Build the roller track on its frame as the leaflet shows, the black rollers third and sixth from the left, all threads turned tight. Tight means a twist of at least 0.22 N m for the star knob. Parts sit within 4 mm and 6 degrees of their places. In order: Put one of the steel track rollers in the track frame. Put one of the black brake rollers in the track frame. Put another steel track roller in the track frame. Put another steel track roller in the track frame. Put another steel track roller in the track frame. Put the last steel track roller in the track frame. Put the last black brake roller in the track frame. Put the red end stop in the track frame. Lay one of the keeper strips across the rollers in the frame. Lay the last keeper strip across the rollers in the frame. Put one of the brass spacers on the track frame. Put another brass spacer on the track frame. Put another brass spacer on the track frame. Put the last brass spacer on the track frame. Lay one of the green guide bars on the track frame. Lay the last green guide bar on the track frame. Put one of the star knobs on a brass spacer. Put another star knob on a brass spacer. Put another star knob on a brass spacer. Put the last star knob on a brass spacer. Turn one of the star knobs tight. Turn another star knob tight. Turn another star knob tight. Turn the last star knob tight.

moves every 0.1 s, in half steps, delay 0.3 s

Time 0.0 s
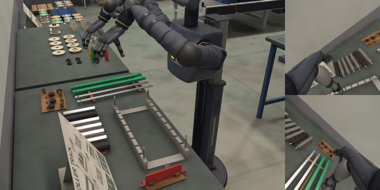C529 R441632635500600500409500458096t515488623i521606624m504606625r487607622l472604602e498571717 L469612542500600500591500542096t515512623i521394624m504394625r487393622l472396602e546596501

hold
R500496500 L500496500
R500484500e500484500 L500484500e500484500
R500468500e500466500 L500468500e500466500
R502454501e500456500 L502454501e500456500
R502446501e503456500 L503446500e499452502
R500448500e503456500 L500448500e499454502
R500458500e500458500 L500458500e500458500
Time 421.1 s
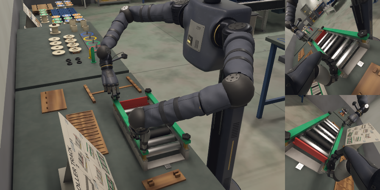C529 R468677573500600501526501403027t515524624i523567625m506567626r490543556l478542551e484596662 L504677473500600500494500400028t515475624i524432625m506432625r490457556l478458551e569598436

R502500501500552500500t500508499i500497499m500493498e518532521 L500498503498558499500t499491498i499502500m500506498
R502500501500554500500e524554524 L500498503498558499500t500490498
R500500503500556500500t501511498i499496499m500492497e527562521 L500498503500558500500e460494521
R502500504502568501500t501513497m500491497e528576511 L502498501500572500500t499488497i500503499
R500500503502586501500 L502498501499592502500t499487497i500504499m500507497
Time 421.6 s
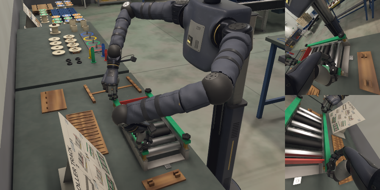C529 R468677573500600500477500403028t514524624i524566625m506567626r490543556l478542551e487595667 L504677473500600500442500419028t514474624i524432625m506431625r490457556l478458551e556599441

R500500503502598501500 L503500503497604500500e457488528
R500500503502602501500i499495499 L503498503498610499500
R502500501500592500500 L502498501498598499500e473482519
R502498501500572500500 L502498501498574499500
R502498501502546501500 L504498501499546502500
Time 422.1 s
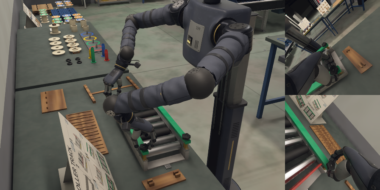C529 R468677573500600500419501441027t514525624i524567625m507568626r490543556l478542551e492612667 L504677473500600501402500480027t515475624i524432625m506432625r490457556l478458551e544597448

Rt501508498i500497499m499493497 L504498501499520502500t499488497i499502499m500506498
Lt499490498i499501500m500505499
Lt499488497i499502499m500505498
R503498503500500500500 Lm500506498
Rt500504499i500499500m500497499 L504498501500498500500t499494499i500502500m500503499
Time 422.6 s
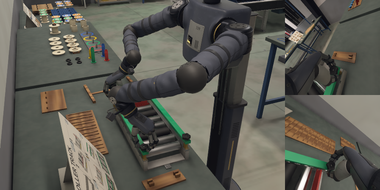C529 R467677573500600500400500493028t514524624i524567625m507567626r490543556l478542551e489622656 L503677473500600500408500538028t515475624i524432625m506432625r490457556l478458551e541594450

R505498504500496500500t499500500i499500500m500501500 L506496502500496500500t500501500i501500500m500499500
R505498504500488500500t500498500i500502500m500502500 L509496502500488500500t500502500i500498500m500498500
R503498503500480500500t500497500i500503500m500502500 L506498502500478500500t500502500i500497500m500497500
R503500503500462500500t500496500i500503500m500503500 L504498501500460500500t499502500i500495500m500496500
R502500501500440500500i500505500m500505500r500498502l500499502 L503500500500440500500t499502500i500497500m500496500e508506494
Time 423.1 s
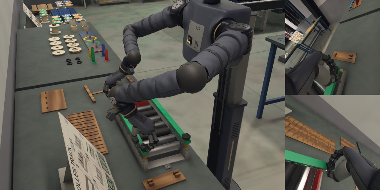C529 R468677573500600500400500492029t515523624i524567625m506568626r490543556l478542551e489621656 L504677473500600500407500538029t515476625i524432625m506432625r490457556l478458551e541594450

R500500500500422500500r500499504l500499503 L501500498500422500500i500499500
R501500498498410499500r500497504l501497504 L498500499500406500500t500501499
R503500500498408499500r500499506l501499505e505442537 L500500500500400500500
R501498498498412499500r500500504e488432516 L501500498500402500500
R498496499498418499500r500500504l500500503e474422496 L500500497500410500500i500499500r500502503l500500502e550500470
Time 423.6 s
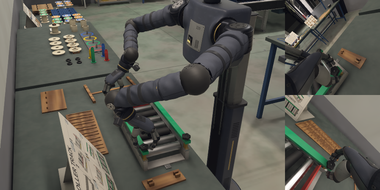C529 R468677573500600501414500450039t515519624i524574625m506574626r490541558l478541552e492615666 L504677473500600500400500493039t515481625i524427625m506427625r490457556l478458551e543596449

R500496500498432499500e470424482 L500500500502426501500r500502506l500501504
R497498500497444500500i500499500r500500502l500500502e474440478 L500498500500438503500i500498500l500501503
R496500502498448499500r500500502 L500500500499442502500l501502505
R496500502500446500500 L500500500500440500500r500500502l500501503
R500498500500440500500 L502500501502436501500r500500502l500500503
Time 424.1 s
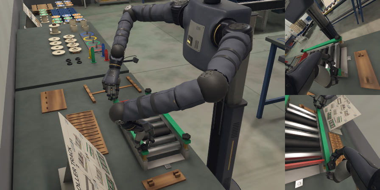C529 R468677573500600501473501404041t515519624i524575625m506574626r490540564l478539558e488597668 L504677473501600500439500420039t515481624i524427625m506426625r490459559l478459553e555598441

R503498500498438499500 L503500500502434501500r500500502l500500502
R501498498498430499500e482522466 L501498498500424500500r500500502e565484480
R501500498500414500500 L500500500499408502500r500500502
R501500498500412500500 L500500500500406503500r500500502
R501500498500424500500e475510441 L503500500502418501500l501501501e555478489
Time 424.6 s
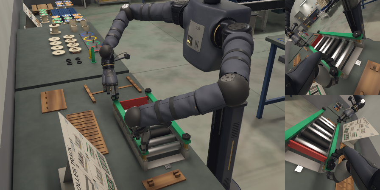C529 R468677574500600501525500403040t515519624i524574625m506574626r490540566l478539559e485596663 L504677473501600500494500400040t515481624i524426625m506426625r490460564l478460558e569598436

R500500500500434500500 L501500498500428500500
R499500502500440500500 L499500502499434502500
R499500502500448500500 L500500503500442500500
R500500500502454501500e486498456 L500498503500448500500
R500500500502456501500 L502500501500450500500e521514500
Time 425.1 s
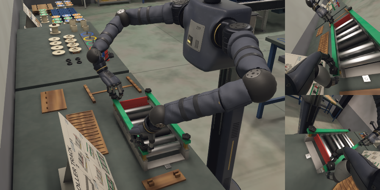C529 R468677573500600500583500445040t515519624i524574625m506574626r490540566l478539559e478600648 L504677473501600500567499425040t515481624i524426625m506426625r490460566l479461560e585592432

R500500500500454500500 L502500501500450500500
R501500498501448498500 L501500498500442500500e524538503
R501500498503442500500 L498498499499436502500e519548506
R500500500502440501500 L498500499499430502500
R500500500500428500500e494490449 L498500499499416502500e482546508
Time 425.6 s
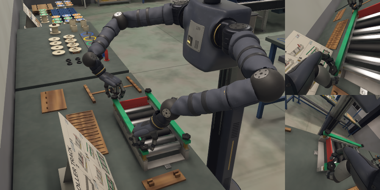C529 R468677573500600500599500487040t515519624i524574625m506574626r490540566l478539559e475601638 L505677474501600500594499466040t515481624i524426625m506426625r490460566l479461560e590593432

R499500502500412500500 L497500500500402500500
R498500499500404500500e495484448 L499500502500394500500
R500500500500406500500 L499500502497396500500
R500500500502420501500 L500500500497412500500
R500500500502438501500 L500500500498434499500e442532524
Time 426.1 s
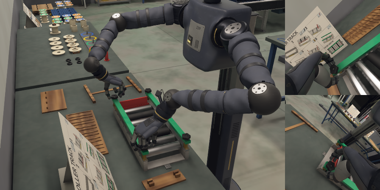C529 R468677573500600500586500551040t515519624i524574625m506574626r490540566l478539559e473599624 L505677473501600501592499538040t515481624i524426625m506426625r490460566l479461560e588605434

R500498500500464500500 L500500503500462497500
hold
hold
R503500500500500500500 L500500500
hold
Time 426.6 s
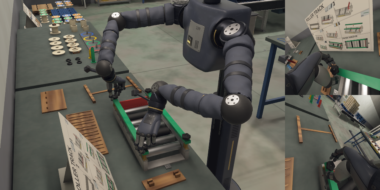C529 R468677573500600500537500593040t515519624i524574625m506574626r490540566l478539559e473596617 L504677473499600501546500589040t515481624i524426625m506426625r490460566l479461560e573616439

Rt500503500i500496500m500496500 Lt500497501i500502501m500503500
R500502500t500505500i500495500m500494500 L498500499t500496501i500504501m500505500
R500502500500502500500i500495500 L496502499t500495500m500505500
R501502498t500504500i500495500m500494500 L496500499500502500500t500494500i500506500m500505500
R501500498500502500500t500499500i500495500m500494500 Lt500495500i500507500m500505500
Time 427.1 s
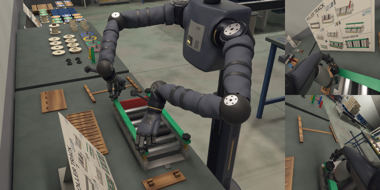C529 R468677573500600500536500593037t515520624i524572625m506573626r490540566l478539559e473596617 L504677473500600500545500589038t515480624i524427625m506427625r490460566l479461560e573616440

R500500500500502500500i500499500m500494500 L500500500499504502500t501500500i500507500m501500500
R500500500500504500500t500506499i499497499m500497499 Lt501494499i499504499m500502499
R500500500500510500500t501519496i498491497m500492496r500500497l501500498 L502500501500510500500t502480495i498508497m500508497r500500498l500499498
R498500499500518500500t503530490i498485495m499487493e500498500 L502500501501518498500t503469489i498514495m499515494r500500497l500500497
R500500500500536500500t502524494i498488497m499489495r500500497l501500497 L500500500500536500500t502476492i498513496m500512495l501500497
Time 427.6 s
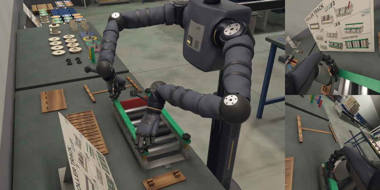C529 R468677573500600500538500592030t515521624i524568626m506565626r490540566l478539559e473596617 L504677473500600500547500588030t515477625i524433626m506432626r490460566l479461560e573616440

R500500500500556500500t504523493i498487496m500488495r500500497 L500500500500556500500r500500497l501500497
R502498501500578500500r500500497l501500498 L500498500500578500500t501475492i498513496m500512496r500500497
R500500500500594500500t504524492r500500497l500500498e503512542 L500500500500594500500t501473490i498515495m500513495l500500498
R499500502500596500500t504526492i498486496m499488495r500500497l500500498 L500498500500598500500t502469489i498516495m499514495r500500497l500500498
R500498503500592500500t504529490i498485495m499486494l500500498 L503500500503594500500t503467488i498517495m500515494l500500498e543448487
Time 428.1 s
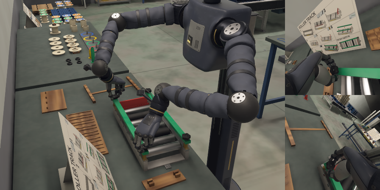C529 R468677573500600500562500579026t514524624i524567625m506565625r490540563l479540556e473597619 L504677473500600500569500573026t516474624i524433626m506433625r490460563l479461556e579612437

R500498503500582500500t505532488i498483494m499484493r500501497l500501498 L503500500503582500500r499500497l500499498
R500500503500568500500t506533488l500501498e509502553 L503498500502568501500r499499498l500499498
R500498503499560502500t507533488l500501498 L502500501502560501500t502468487
R500498503499558502500r500501499 L502500501500558500500
R500498503499556502500e512496550 L502500501500556500500i496517494r500499499l500499499
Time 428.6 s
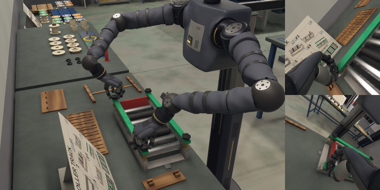C529 R468677573500600501600500506026t512525624i524566625m506565625r490540559l479540553e474601632 L504677473501600500600499497025t515474624i525433626m506433625r490460559l479460553e592600433

R500498503500556500500 L502500501500556500500
R502498504500556500500t509533488r500501499l500501499 L503498500501556498500
R502498504499558502500 L501500498501558498500t503469488m499516493r500499499
R502500504499570502500e522488559 L502500501500572500500e468526506
R502500504499584502500 L502498501500586500500
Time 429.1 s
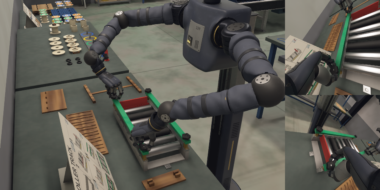C529 R468677573500600501588500453025t512525624i524566625m506565625r490541557l478541551e477600645 L504677473500600500584500446025t515473624i524433626m507433625r490459557l478459551e590596432

R502498504500582500500t511533488i497483495r499501500 L502498501500586500500
R502500504500574500500e517466539 L502498501500576500500
R502500504500570503500 L503498500498570499500
R503500505500566503500t513532487 L504498501498564499500
R505500504499558502500e510484516 L504498501500558500500t498469488r500499499
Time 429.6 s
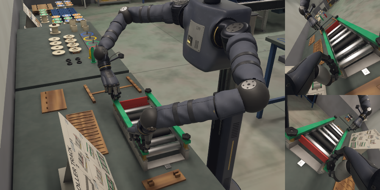C529 R468677573501600501540500408025t510526624i525566625m507566625r490542556l478542551e483598660 L503677473500600500531500405025t517473624i524432626m506433625r490458556l478459551e580602434

R506500502500552500500e514512520 L503498500500554500500
R506498502500552500500t516532488i496483494m499482492e522536527 L503498500498552499500
R506498502502554501500 L503498500498554499500
R505500504502556501500t519532488m498481492 L503498500500556500500t495469488i499518494m500515494
R505498504500546503500 L503498500500544500500
